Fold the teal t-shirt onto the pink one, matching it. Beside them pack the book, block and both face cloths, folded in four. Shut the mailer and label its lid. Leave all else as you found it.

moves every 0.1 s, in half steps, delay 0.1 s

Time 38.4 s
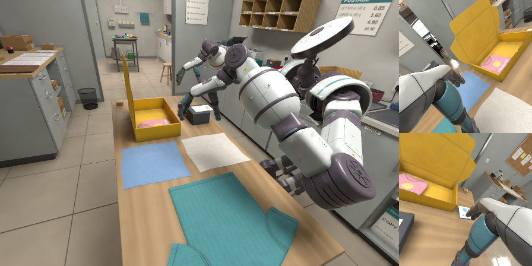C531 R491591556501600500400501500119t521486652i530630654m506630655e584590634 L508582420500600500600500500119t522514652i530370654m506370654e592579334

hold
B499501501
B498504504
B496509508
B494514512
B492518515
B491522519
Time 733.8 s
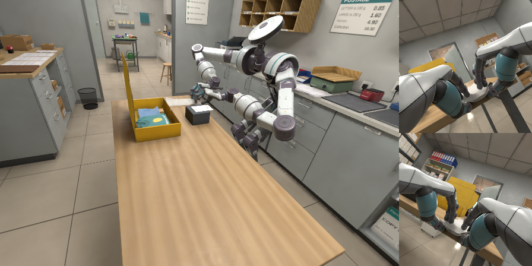C531 R503628590455571447441431458015t521540653i530576655m506576655e503565730 L509629573430571504571569514015t522460653i530425654m506423654e629620477

R504500500504500492500t500502500i500499500m500499500 L502498504502500492500m500501500
R502498500504500494500t500502500i500497500m500497500 L502500502500500492500t500498500i500501500
R502498500t499501501m500496501 Lt500497500i500502500m500502500
R502500500502500498500t500503500i500495500m500495500 Lt500496499i500503500
Rt500504500i500495500m500495500 Lt500495498i500503499m500503499
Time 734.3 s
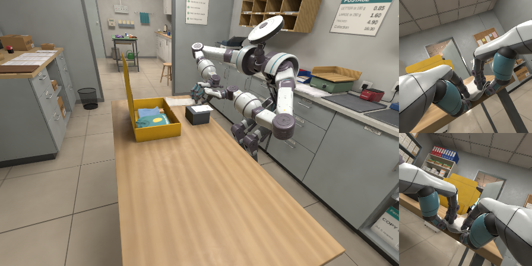C531 R504628590459576449437436456004t521546653i530570654m506571655e503563729 L510629573435576504576564515006t522453652i529429654m506425654e626617476

Rt500504500i500495500m500494500 Lt500495498i500504499m500503499
Rt500505500i500494500m500494500 Lt500498500i500502500m500501500
Rt500506500i500493499m500498499 Lt500500501i500501500
Rt501513496i499490497m500493497
Rt503529489i499480492m500487494 Lt500499500i500502500m500501500
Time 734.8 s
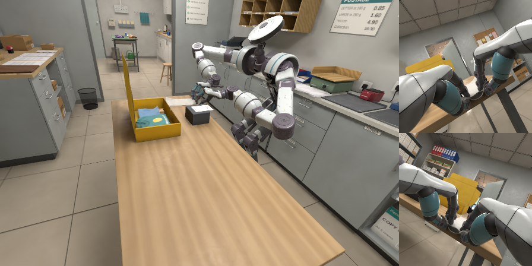C531 R504628590459576450437437455000t521547655i530566656m506567656e503562729 L510628573435576504576564515002t522451652i530430654m506428654e626617476

Rt505541481i498472487m501483492 Lt500498499
Rt505541480i496471486m502484492
Lt500497499i500502499m500502500
Rm500484492 Lt500496499i500503499
hold
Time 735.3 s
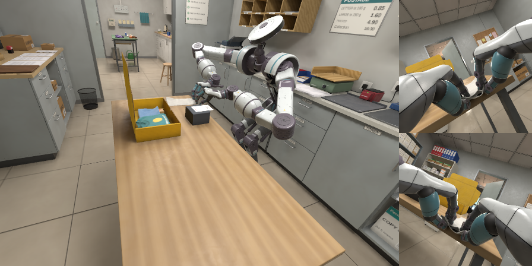C531 R504628590459576450437436455000t520550654i531565656m508565655e503562729 L510628573435576505576564515002t522451652i530431654m506428654e626617476

Lt500498500i500502500
Li500502499
Lt500497499i500503499
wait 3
R496498500502500496500 L496494500502500494500
R494492498504500492500 L494488498503500490500
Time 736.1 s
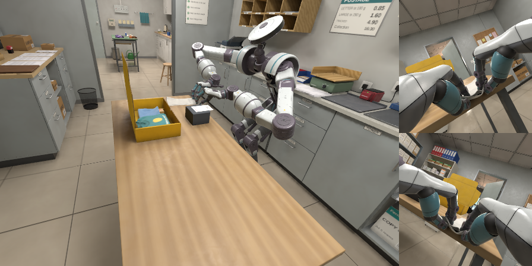C531 R504627590459576450437436455000t519550654i531565656m505564655e503562729 L511628573435576504576564515001t522451652i530431654m506429654e626617476

L496490498
R500496500t507540480 Lt500496499i500503499m500501500
Lt500495499i500504499
Lm500501499
Lt500494498i500505498m500502499
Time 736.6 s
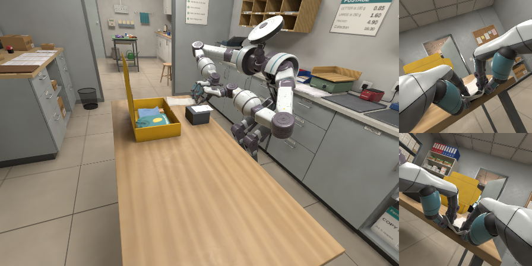C531 R503626589462578451435439454000t519550654i531565656m505564655e503560730 L510627573439579505578560515000t522451652i530431654m506430654e624615475

L500500500t500492498i500506498
Li499507498
Lt500497499i499504499m500500501
hold
Lt500496499m500501500
R498502500 Lt501494498i500505498
R498502498 Lt501493498i500506498
Lt501496499i500504499
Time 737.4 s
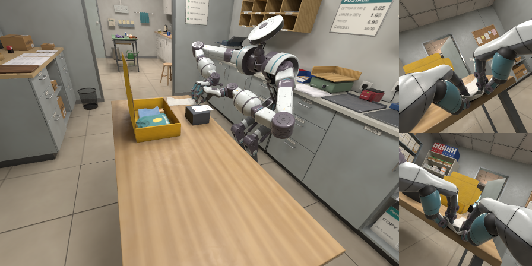C531 R503626589461578451435439454000t519550654i531565656m505564655e503560730 L510627573439579505578560515000t521450652i530431654m506432654e624615475

hold
hold
R498492500506500492500 L496492500502500492500t500494498i500505498
R494484500511500485500 L494484498505500482500i500506498
R490476497513500483500 L492476496505500478500e468458492
R488476497513500483500 L490474493503500480500t501495499i500504499e466454494
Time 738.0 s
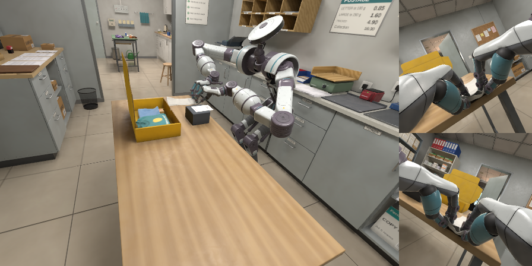C531 R503626589464581453433443452000t519550654i531565656m505564655e503556730 L510626573442581506581557516000t521451653i530432655m506432654e622613475

R488472495511500487500 L488470495503500482500t501494498i500505498
R488468495509500488500 L486470495503500486500t501493498i500506498
R486464493509500488500 L484464493503500488500t501492498i499507498m500501500
R482462493507500490500 L484460493503500488500t501491497m500502499
R480458491507500490500 L482458491503500486500t501490497i499508497
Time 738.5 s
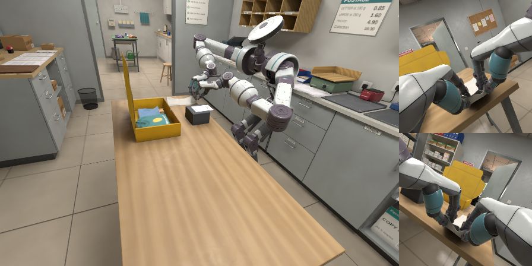C531 R500618588477590462426459447000t519550654i531565656m505564655e505542729 L507618572456589509589542518000t522450653i530431655m506432654e614603474

R480456491509500490500 L480456491503500488500t501489496i500509497m500502499e472458498
R480452493506500492500 L480452491503500490500t501488496m500502499
R480450493504502494500 L480450491500500492500t501487495i500510496m500503499
R480446491504500494500 L478444491500500494500t501486495i499511496
R476442491504500494500 L478442491500500494500t501485495
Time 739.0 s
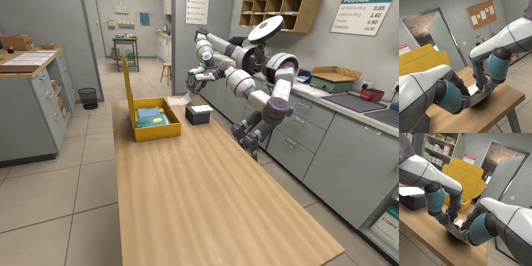C531 R495606586484593467423468446000t519550654i531565656m505564655e509529728 L502606570466593511593532518000t522450653i530432655m505434653e607593474

R476438491504500494500 L476440491502500492500i499512496e474458503
R475438489504500494500 L475438489502500492500t502483494i499513495m501503499e474454505
R473438488504500494500 L473438486500500494500t502482494i499514495e474458506
R471438488504500494500 L471438486500500494500t502481493m501504498e474462506
R469440488 L469440486t502480492i500515494e473464510
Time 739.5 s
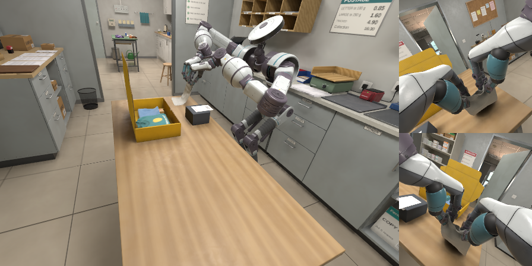C531 R489591583489595470421474444000t519550654i531565656m505564655e513516727 L496592567471595512595526519000t521450653i530432655m506434653e600582475

R467440486e509474490 L469440486500500498500t503479492i500516494m500505498e475466509
R465440486502500500500e507478488 L467438484t503478491i499517493e477468509
R463440486 L463440484t502477491e475470511
R461440484500500498500 L461440482500500498500t502482493i499514494m500504498e475466513
R459440482 L459440482t502479492i499516494e473466514
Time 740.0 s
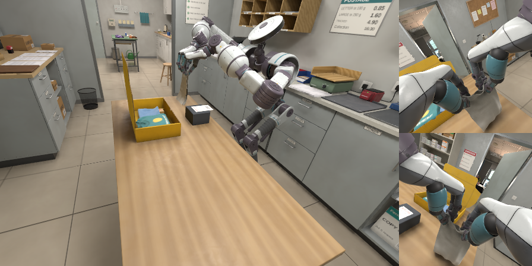C531 R479573579491596473421477444000t519550654i531565656m505564655e516509723 L486573563474596512596523518000t521450653i530432655m506435653e593573478

R455438481500500500500 L457438480t503475490i499519492m501506497e475464515
R453440481502500500500 L455438479500498500500t503473489i499520492
R451438479 L451436479t503473488i499520491
R449438479 L449438477500500500500t503472488i499521491m500507497
R447438479500500500500 L449438477500500500500t504471487m500507496
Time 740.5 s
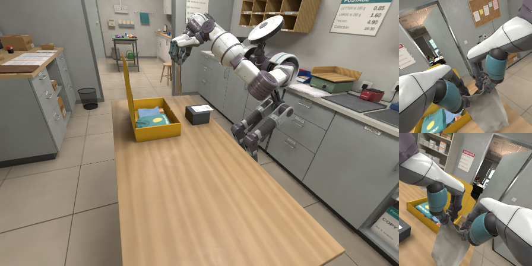C531 R468558575493596473420478443000t519550654i531565656m505564655e517503717 L475558558476596513596521519000t522450653i530432655m506435653e585564483

R449442479 L451442479500500500500t504470487i499522490
R469464488500502500500 L469462486500500500500t503469486i497522490m500508496
R488488495 Lt504469486i499523490
Lt506468485i503524489m501508496
R502500502500500500500 L502500498t506467485i501525489
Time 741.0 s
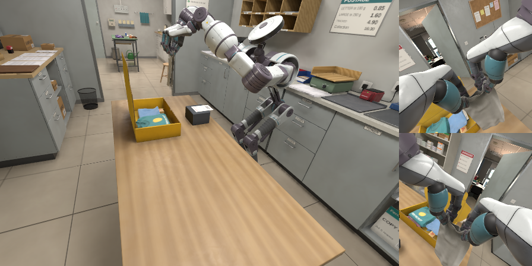C531 R457545570494596474420479444000t519550654i531565656m505564655e516500710 L464545554477597513596520519000t520449653i528432655m505436653e578557488

Lt504471487i498521491m501507497
Lt503477491i499517493m501504498
Lt503481493i501515494m500503499
Lt504477491i502518493m501504498
hold
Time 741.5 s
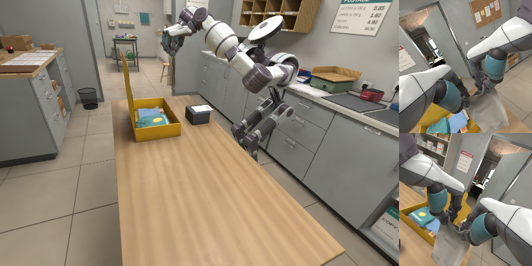C531 R457545570494596474420479444000t519550654i531565656m505564655e516500710 L464545554477596513596521519000t521450653i529432655m506436653e579558488

Lt502482494i499514495m500503499
hold
hold
Lm500504498
hold
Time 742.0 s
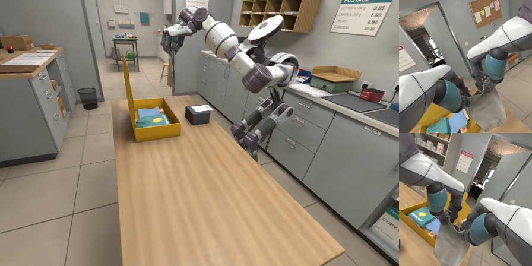C531 R457545570494596474420479444000t519550654i531565656m505564655e516500710 L464545554477596513596521519000t522450653i531432655m506435654e579558488

hold
Lm501504498
hold
hold
hold
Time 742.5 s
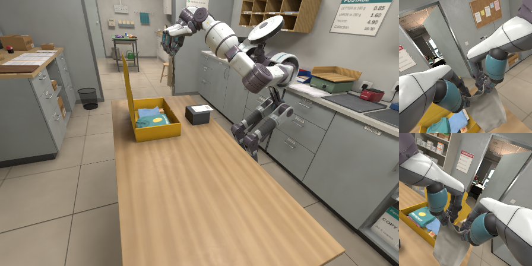C531 R457545570494596474420479444000t519550654i531565656m505564655e516500710 L464545554477596513596521519000t522450653i531432655m506435654e579558488

hold
hold
hold
hold
hold
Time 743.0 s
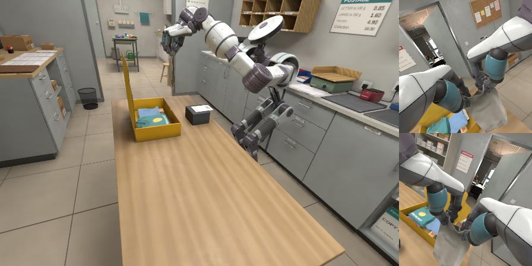C531 R457545570494596474420479444000t519550654i531565656m505564655e516500710 L464545554477596513596521519000t522450653i531432655m506435654e579558488

hold
hold
hold
hold
hold
B500502500
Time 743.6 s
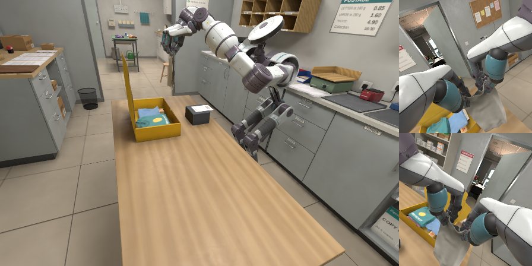C531 R457545570494596474420479444000t519550654i531565656m505564655e516500710 L464545554477596513596521519000t522450653i531432655m506435654e579558488

B500505500
B500510500
B500515500
B500520500
B500524500
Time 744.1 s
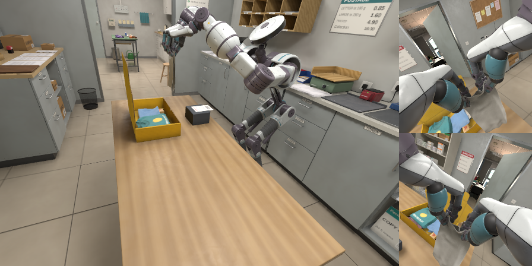C531 R459545566494596474420479444000t519550654i531565656m505564655e518500707 L466545549477596513596521519000t522450653i531432655m506435654e580558484

B500527500
B500530499
B500533499
B500535500
R500500498 B500536500
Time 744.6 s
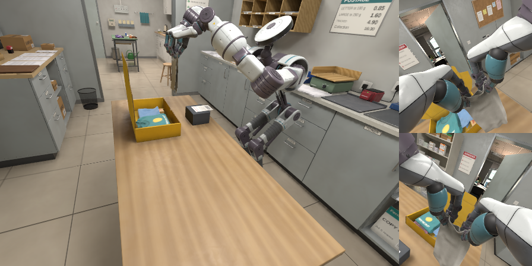C531 R465545553494596474420479444000t519550654i531565656m505564655e524500693 L472545537477596513596521519000t522450653i531432655m506435654e586558470

B500537500
B500537499
B499536499
B499535500
B500533500
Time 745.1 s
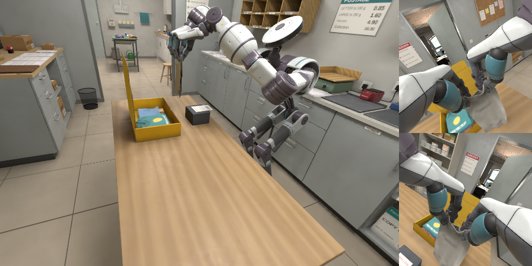C531 R474545533494596474420479444000t519550654i531565656m505564655e532500675 L480545517477596513596521518000t522450653i531432655m506435654e594558452

B500530500
B500527500
B500524500
B500520499
B500515499
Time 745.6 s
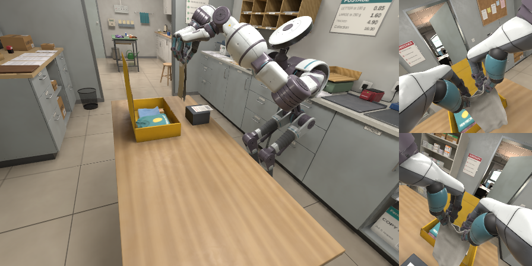C531 R480545519494596474420479444000t519550654i531565656m505564655e538500660 L486545503477596513596521518000t522450653i531432655m506435654e600558437

B500510500
B500505500
hold
hold
hold
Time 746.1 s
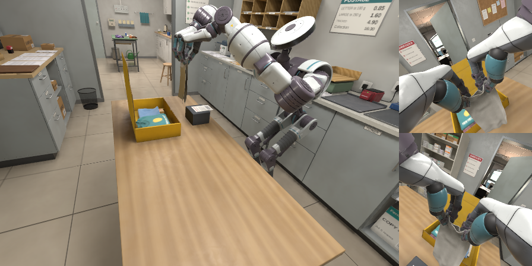C531 R481545516493596474420479444000t519550654i531565656m505564655e541500656 L488545500477596513596521518000t522450653i531432655m506435654e602558433

hold
hold
hold
hold
hold
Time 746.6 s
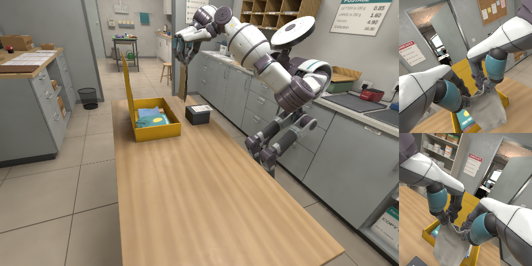C531 R481545516494596474420479444000t519550654i531565656m505564655e540500656 L488545500477596513596521518000t522450653i531432655m506435654e602558433

R468500504 L470500504
R438500506 L440500507
R423506508 L425504508
R427508508 L428506506t502478491i498517493m500505497
R438504504 L436504504t503474489i498519492m500507497
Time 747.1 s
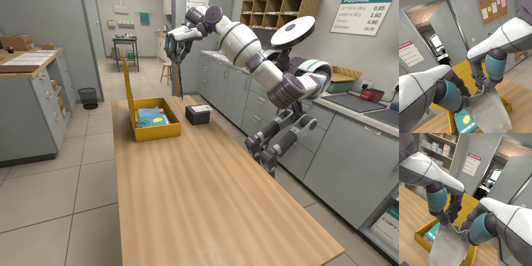C531 R468546517494596474420480444000t519550654i531565656m505564655e538503654 L476546501478597513596520518000t522450653i531432655m506435654e596557439

R446500505500500502500 L446500505t503470487i498522490m501508496e472492530
R450504505 L452500505t504467485i497524489m501509496e476490527
R454506503 L454504503500498502500t504464483i494525489m501510495e479494525
R458510504 L458508502t503463481i491523489
R464506502 L464504500i494525488m501510495
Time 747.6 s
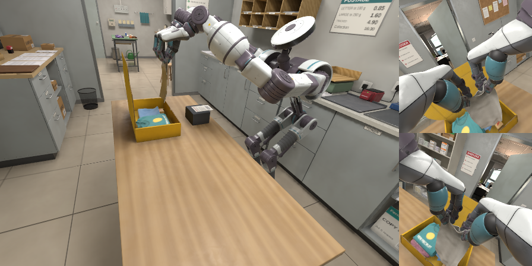C531 R454547518494596474420480444000t519550654i531565656m505564655e534508649 L461547502477596513596520519000t521448653i533434655m506436653e587555448

R472512502 L472506498i497527487m501511494
R476512503502500500500 L478510499500500500500
R478516503 L480516499
R480522501 L480520497
R480526501502500498500 L482526497500500498500
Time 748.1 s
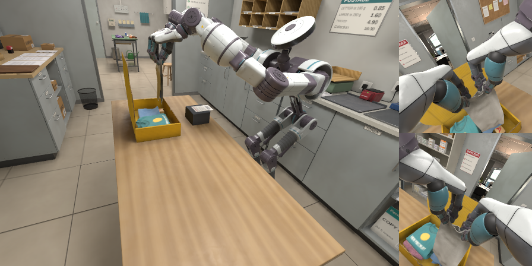C531 R447551519494597475420480444000t520550654i531565656m505564655e531511646 L454549503478597514596520519000t520448653i531434655m507435654e583555453

R484528501 L484530497
R490530501502500498500 L488532497500500498500
R494530502 L494530498
R496518502 L498518498
hold
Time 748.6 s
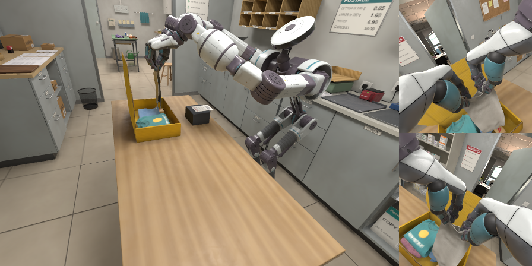C531 R444558519496597476420483443000t520550654i531565656m505564655e529514644 L451556503479597514597518519000t520448653i531434655m507435654e581558454

hold
hold
hold
hold
hold
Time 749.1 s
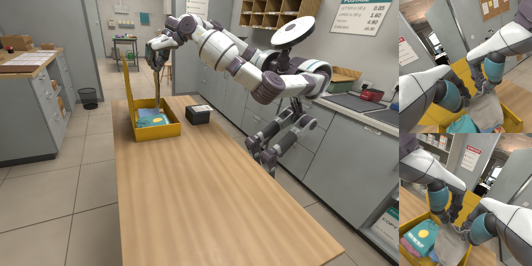C531 R444558519496597476420482443000t520550654i531565656m505564655e529514644 L451557503479597514597518519000t520448653i531434655m507435654e581559454

hold
hold
hold
hold
hold
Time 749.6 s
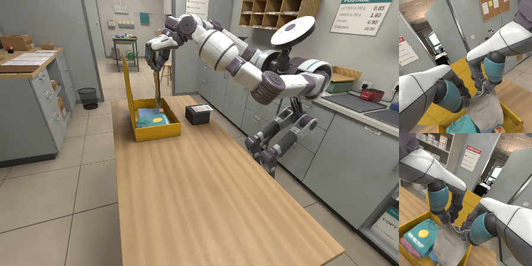C531 R444558519496597476420482443000t520550654i531565656m505564655e529514644 L451557503479597514597518519000t520448653i531434655m507435654e581559454

hold
R500508502 L500508496
R498516502 L500516496
R496520500 L498522496e502502494
R496520500 L494520496e502502496
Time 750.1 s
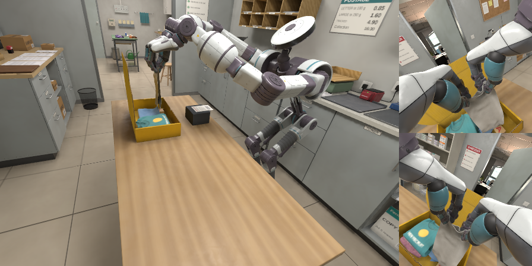C531 R444560519496597476420482443000t520550654i531565656m505564655e529515644 L451559503479597514597518519000t520448653i531434655m507435654e582560454

R494518500 L494516496
R492516500 L494518496
R492518498 L492518494
R490518497 L490516493
R486516497 L488516493
